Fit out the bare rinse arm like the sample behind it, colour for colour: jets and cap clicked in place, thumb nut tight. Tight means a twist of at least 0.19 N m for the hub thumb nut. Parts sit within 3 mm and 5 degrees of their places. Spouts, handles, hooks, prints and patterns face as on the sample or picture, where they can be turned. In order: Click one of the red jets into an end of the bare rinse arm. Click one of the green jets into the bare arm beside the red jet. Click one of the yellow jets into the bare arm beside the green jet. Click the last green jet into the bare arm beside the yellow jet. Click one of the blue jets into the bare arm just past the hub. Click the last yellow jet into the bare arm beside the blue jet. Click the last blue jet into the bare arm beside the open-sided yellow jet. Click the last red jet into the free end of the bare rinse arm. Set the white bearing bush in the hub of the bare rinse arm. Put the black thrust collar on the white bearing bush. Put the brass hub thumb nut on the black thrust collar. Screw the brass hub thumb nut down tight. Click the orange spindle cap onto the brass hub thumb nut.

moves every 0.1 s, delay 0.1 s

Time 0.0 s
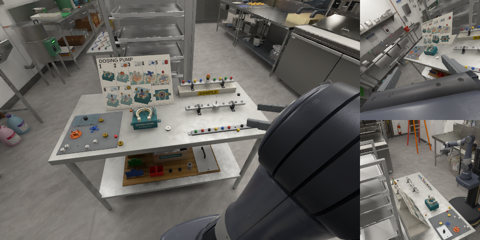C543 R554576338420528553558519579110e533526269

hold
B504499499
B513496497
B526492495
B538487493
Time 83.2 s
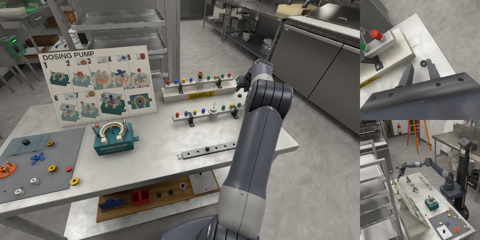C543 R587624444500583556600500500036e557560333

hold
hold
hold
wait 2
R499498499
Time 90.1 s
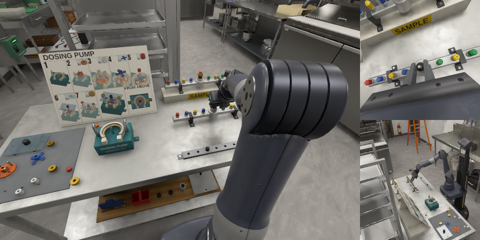C543 R541617400487583554597500522020e536530294

hold
hold
R501501499500500499514
hold
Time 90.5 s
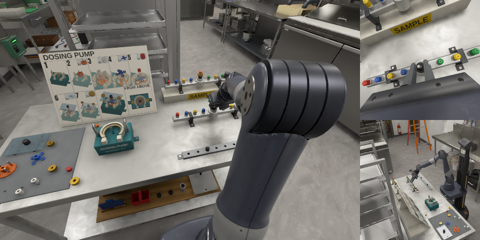C543 R541618400488583555597500522020e536530294

R500500500
hold
R500497499
R500489495
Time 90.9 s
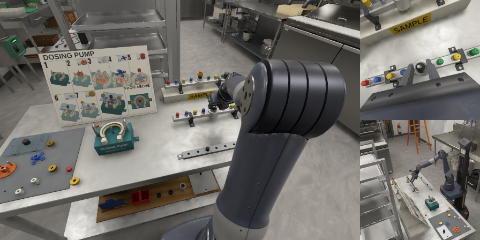C543 R541618400488583555597499522034e536530294

R498480490500499501500
R490472482500498501500
R479470474500496500507
R467479469499492499500
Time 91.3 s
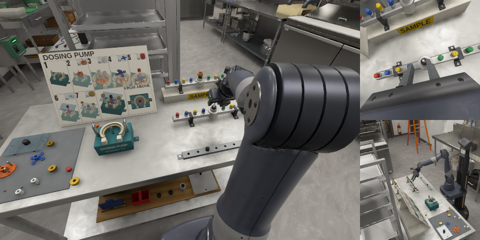C543 R537609394486583555597500525034e534528287

R459491469499490500500
R454500471499488500500
R453505472499487500500
R453508472499487500500
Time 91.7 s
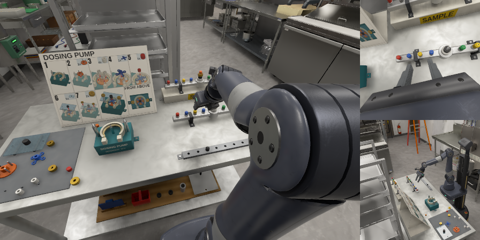C543 R519605381479583551592499540041e531526274

R453508472500487500500
R452507471500486501500
R453507471499485501500
R454507472499485500500
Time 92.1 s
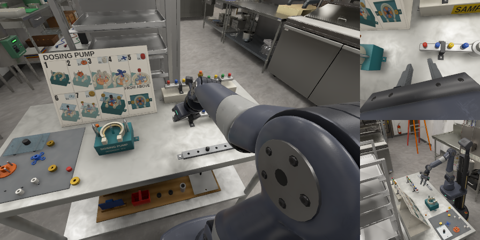C543 R499609369469584545582499557041e532526267

R453507472499484500500
R452507471499484500500
R452508471499484500500
R453508471499484500500
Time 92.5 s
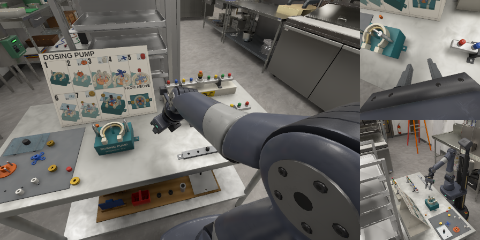C543 R478612356460584536567499575041e533526265

R454508472499484500500
R454507472500485501500
R453507471500485501500
R453507471499485500500
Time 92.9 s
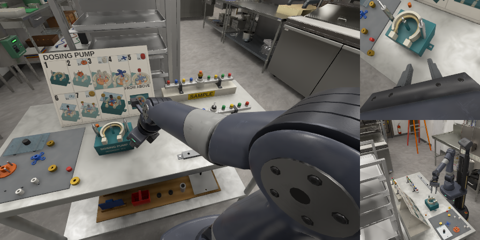C543 R458615343454585526548499588041e531526268

R453507471499486500500
R453507471499486500500
R454508472500487500500
R454508472500487500500
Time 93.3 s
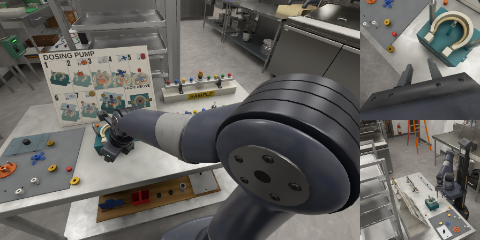C543 R438619330450586515528499596041e525526274

R454509471499488500500
R457509472499489501500
R460509474500490501500
R470507481500493500500
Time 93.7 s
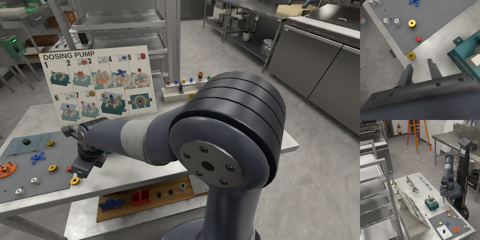C543 R418623318449586506511500599041e513529279

R481505488500496500500
R490502494500498501500
R497500497
hold
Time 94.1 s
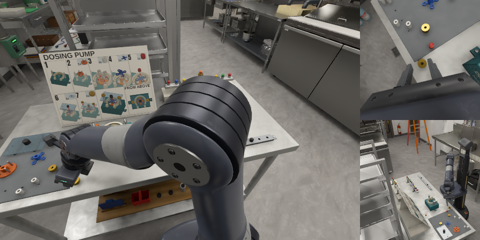C543 R411625313449586503505499600041e506530280

R500500500
hold
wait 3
R502499501
hold
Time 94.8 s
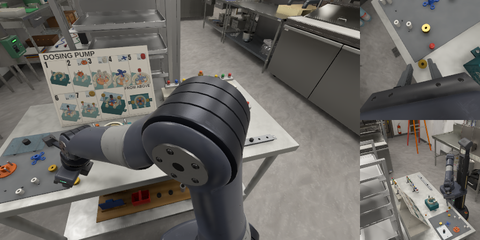C543 R410625313448586503505499600041e506530280

hold
hold
R500503501
R498508502
R497513503499499500500
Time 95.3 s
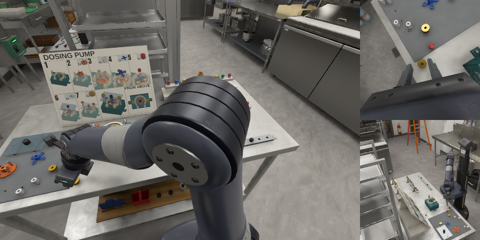C543 R410625313448586503505499600041e506531280

R497515503
R499513502
R500509500
R501505500
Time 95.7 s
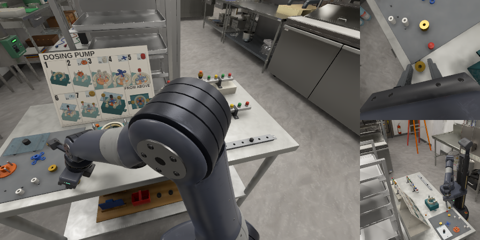C543 R409632314448586502504500600041e502532283

hold
hold
R501499499500500501460
hold
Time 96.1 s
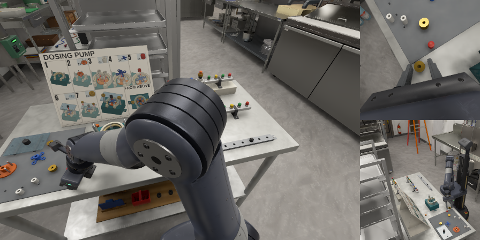C543 R409633314448586502504500600041e501533283

R501499500500500500500
hold
hold
hold
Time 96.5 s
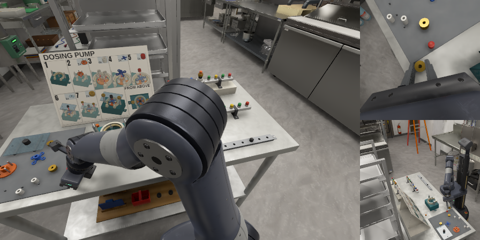C543 R409633314448585502504500600027e501533283

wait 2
R502488500
R505476502500501500500
R515467508500503500500
R526463514500505500500
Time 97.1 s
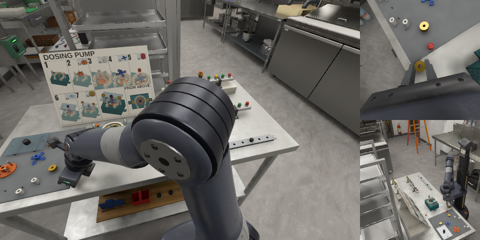C543 R410628314448585502505500600027e504531282

R537471519500507500500
R543482523500509500500
R547489525500511500500
R548493526500511499500
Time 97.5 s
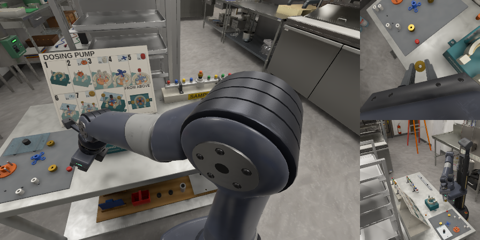C543 R424616323448585508515501599027e518527277

R549495527500512499500
R549496527500513500500
R550496526501514500500
R550496527501514499500
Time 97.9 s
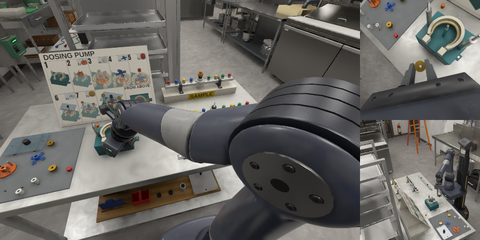C543 R445613334450585516533501594027e528526271

R549496527500515499500
R550496527500515499500
R550496527500516500500
R550496527500516500500
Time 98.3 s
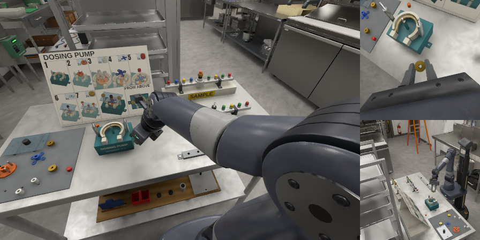C543 R466611346455585527553500585027e533526265

R551495528500517499500
R550496527500517499500
R550496527501517499500
R551495527501516499500
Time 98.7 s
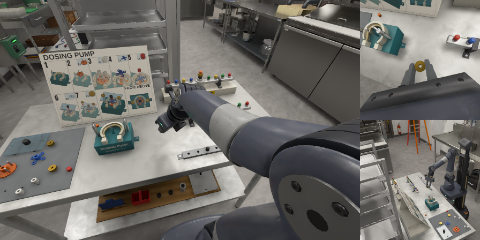C543 R488609357463585537572501570027e533526262

R551495527500516499500
R550496527500516500500
R551496528500515500500
R550496528500514499500
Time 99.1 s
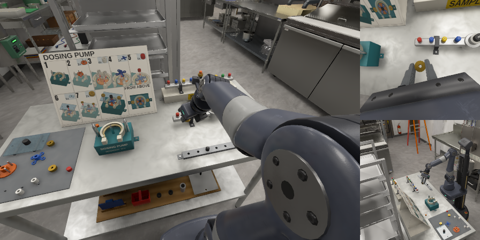C543 R510607369473585545586501551027e532526264

R548498529500514499500
R546499532500513499500
R542500535500511499500
R535502535501508500500
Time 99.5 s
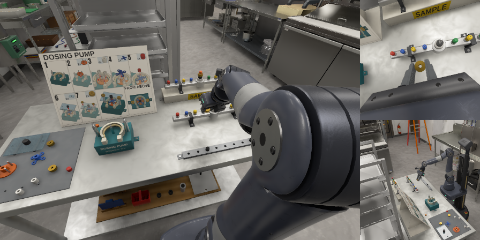C543 R530606381483586549595501532027e532526274

R525503529501505500500
R514502520500503500500
R506501511
R503500505501501499500
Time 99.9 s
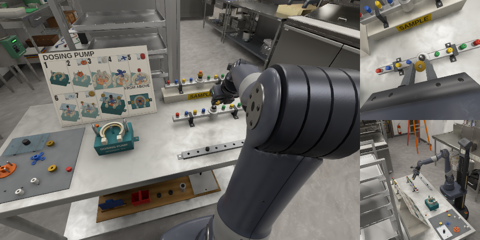C543 R541607394487586550597501524027e535528286

hold
R500500500500500500500
hold
hold
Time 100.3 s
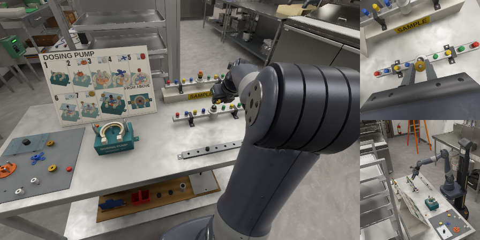C543 R542607395488586551597500523027e535528287

hold
hold
R499500499
R499500498
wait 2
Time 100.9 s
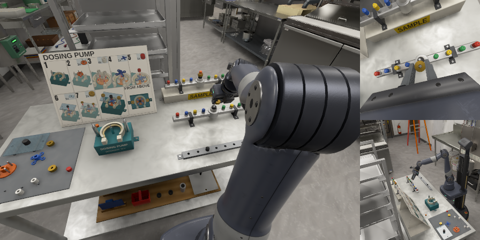C543 R542607395488586550597500523027e535528287

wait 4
R499500506
R498500511
R497502512
R498503510
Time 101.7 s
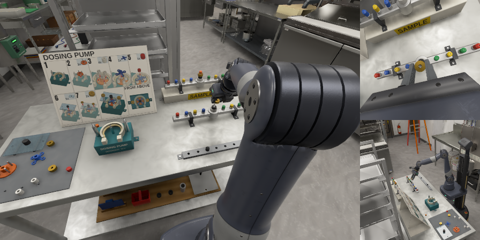C543 R541607397488586550597500523027e535529289

R499506505
R500507501
R501510499
R500513499
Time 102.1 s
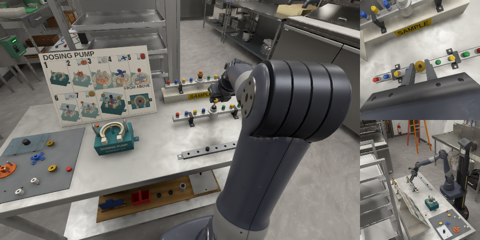C543 R541610400488585551597500523027e535530292

R500511500
R500507500
hold
hold
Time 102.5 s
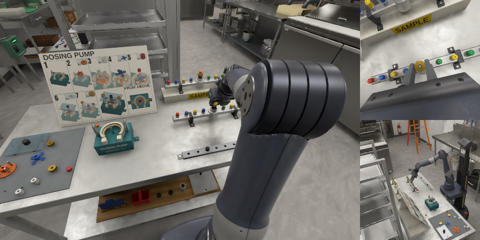C543 R541614400488586550597500523027e536530294

hold
R500501500
R500503500
R500500500
hold
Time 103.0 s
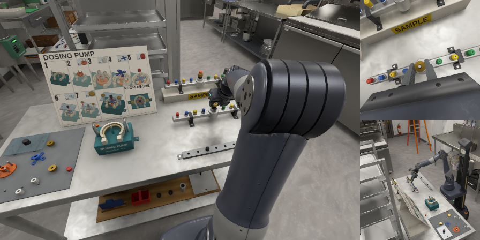C543 R541615400488586550597500523027e536530294

hold
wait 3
R500500500500500500511
R500499500
hold
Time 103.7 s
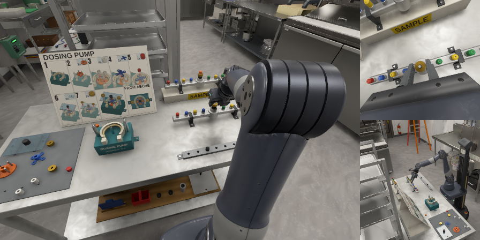C543 R541615400488586550597500523036e536530294

hold
hold
R500500499495501499500
R500502499487502497500
R501503499483502496500
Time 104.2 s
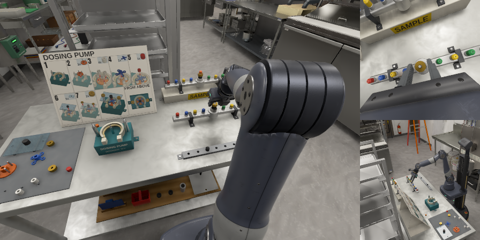C543 R541614400489587548597500523038e535530295

R501502498482502496500
R501501497482502497500
R501500497482502497500
R501500498483503497500
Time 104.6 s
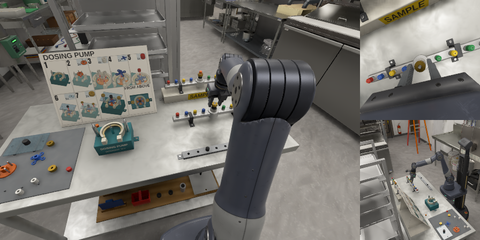C543 R541615399495597524598500519038e535534305

R500500498484502497500
R500500498489501498500
R500500499495501499500
hold
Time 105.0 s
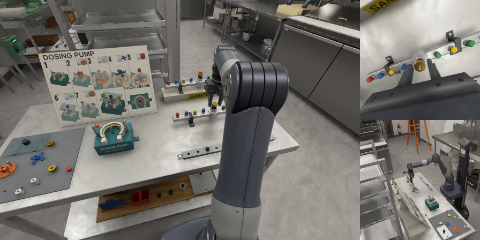C543 R541616399500600501599500516038e535540315

hold
R500500499500485500500
R500500500500469500500
R500499500501457500500
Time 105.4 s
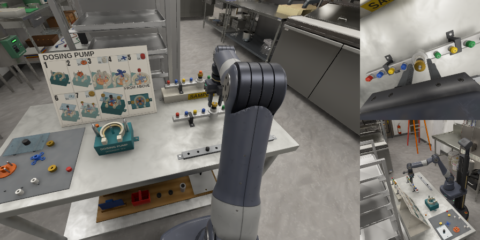C543 R541616399500600500597500524038e535540316

R500499499501450500500
R500499499500447500500
R500499499500447500500
R500499499500447500500
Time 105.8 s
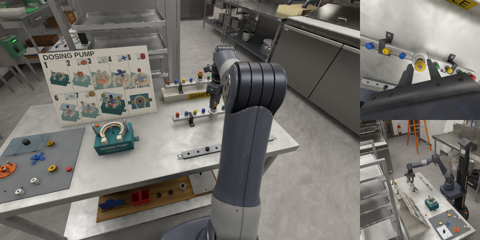C543 R541616399500600500556500583038e535540316

R501499499500445500500
R501500500500446500500
R500500499500446500500
R500499499500446500500
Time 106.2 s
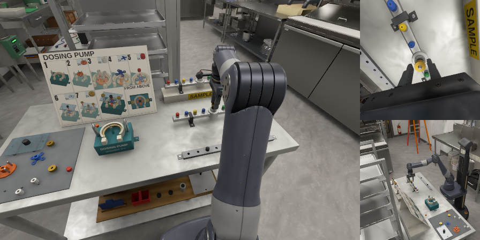C543 R541616399500600500478500598038e535540316

R500499499501446500500
R501499499501446500500
R500499499500446500500
R500499500500446500500
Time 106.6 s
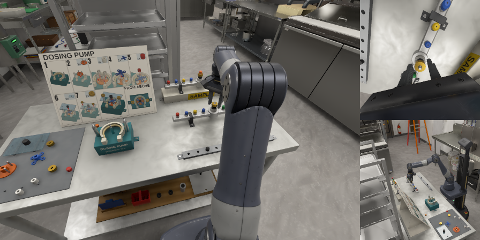C543 R541616399500600501414500551038e535540316

R500499500500447500500
R501499499500446500500
R500499499500446500500
R500499499501446500500
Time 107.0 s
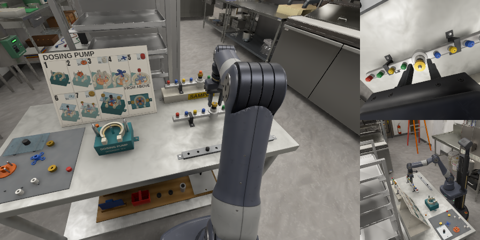C543 R541615399500600500404500472038e535540316

R500499499501446500500
R501499499500446499500
R500500500500446499500
R500500499500446500500
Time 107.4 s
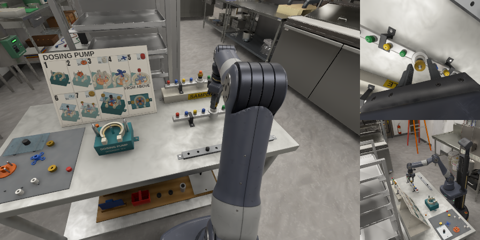C543 R541615399500600500455500411038e535540316

R500499499500446500500
R500499499501446500500
R500499499501446500500
R501499499500446500500
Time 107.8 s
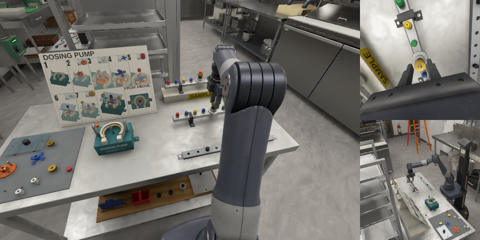C543 R541615399500600500535500406038e535540316

R501499500500448500500
R500499500500455500500
R500499499500468500462
R500500499500496500500
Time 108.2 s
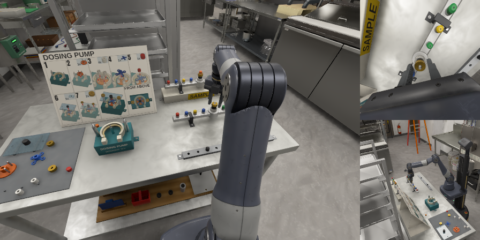C543 R541615399500600500590500456038e535540316

R500501499500523500500
R500501499500541500500
R500501499500550500500
R500501499500554500500
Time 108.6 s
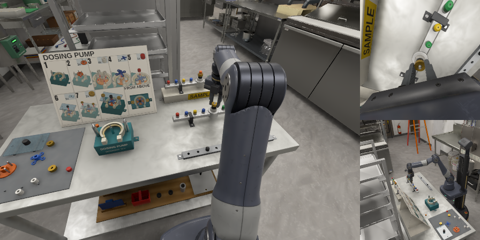C543 R541615399500600500578500437025e535540316

R500501499500555500500
R500501499500555500500
R500501499500555500500
R500501499500555500500
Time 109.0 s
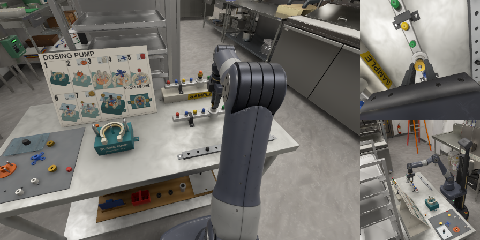C543 R541615399500600500508500400025e535540316

R500501499500554500500
R500501499500554501500
R500501499500554501500
R500501499500554500500
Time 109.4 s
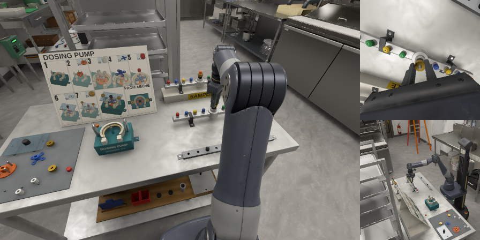C543 R541615399500600501432500427025e535540316

R500501499499555501500
R500501499500555501500
R500501499500555500500
R500501499499554501500
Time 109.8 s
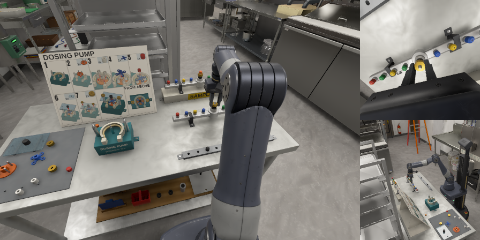C543 R541615399500600501400500500025e535540316

R500501499500554501500
R500501499500555500500
R500501499500555501500
R500501499500554501500
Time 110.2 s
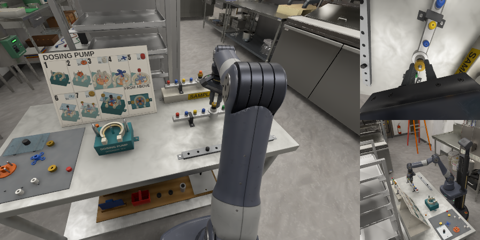C543 R541615399501600500432500574025e535540316

R500501499500554501500
R500501499500554501500
R500501499500555501500
R500501499500555501500
